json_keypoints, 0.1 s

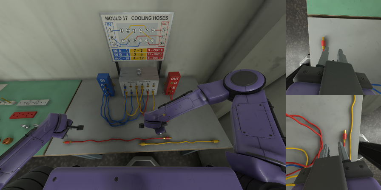R 331 -122 936, 12 -37 -92, -97 -24 -3, 31. L 306 463 942, 8 38 -92, 99 -15 3, 31. Base. Head 0 52. Camera 125 0 1538, 62 0 -79, 0 -100 0
{"right": {"points": [316.7, -77.2, 1046.0, 355.8, -115.9, 936.3, 305.8, -128.1, 934.8]}, "left": {"points": [296.3, 417.6, 1052.3, 331.3, 459.0, 942.2, 280.5, 466.5, 940.9]}, "base": [0.0, 0.0, 0.000], "head": [-0.001, 0.907]}

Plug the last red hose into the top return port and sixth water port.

{"right": {"points": [294.8, -101.4, 1024.7, 324.5, -146.5, 914.5, 273.2, -150.8, 914.4]}, "left": {"points": [273.0, 432.9, 1025.9, 297.7, 480.3, 915.4, 246.4, 479.3, 915.4]}, "base": [0.1, 0.0, -0.001], "head": [0.002, 0.905]}
